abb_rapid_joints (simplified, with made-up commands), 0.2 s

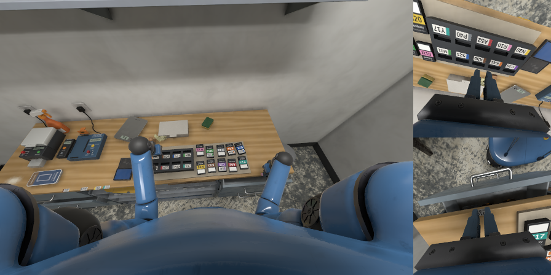R joints 33 -6 103 0 -97 -34, 346 -387 33, 0 0 -100, -2 100 0, 14. L joints 5 -4 127 0 -105 0, 444 247 184, 30 2 -95, -8 100 0, 13. Torso joints 757. Base. Camera 100 -4 869, 54 -3 -84, -6 -100 0
T_ROB_R: MoveAbsJ [32.9,-6.3,103.0,0.0,-96.9,-34.0], v10, fine, tool0;
T_ROB_R: g_MoveTo 14.3;
T_ROB_L: MoveAbsJ [5.1,-4.0,126.7,0.3,-105.4,-0.3], v10, fine, tool0;
T_ROB_L: g_MoveTo 13.3;
Set_torso [757.0];
Set_base [0.0,0.0,0.0];

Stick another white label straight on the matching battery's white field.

T_ROB_R: MoveAbsJ [31.8,-4.9,102.1,0.0,-97.3,-32.9], v60, fine, tool0;
T_ROB_R: g_MoveTo 47.3;
T_ROB_L: MoveAbsJ [5.1,-4.0,126.6,0.3,-105.4,-0.3], v10, fine, tool0;
Set_base [0.1,-0.1,0.0];
